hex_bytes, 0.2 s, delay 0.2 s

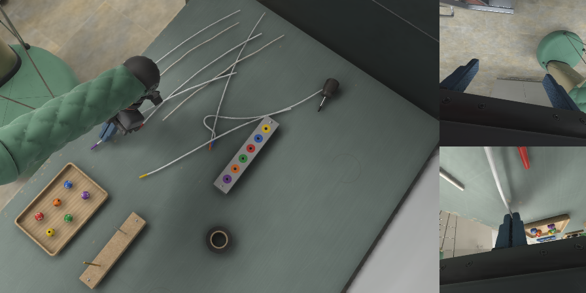R -259 1110 353, -49 77 -40, 63 0 -78, 2. L -222 814 1036, 0 100 0, -71 0 -71, 110. Camera 1135, 2 96 28, 100 -2 0

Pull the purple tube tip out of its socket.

800800800800800800D54800800800800800800000
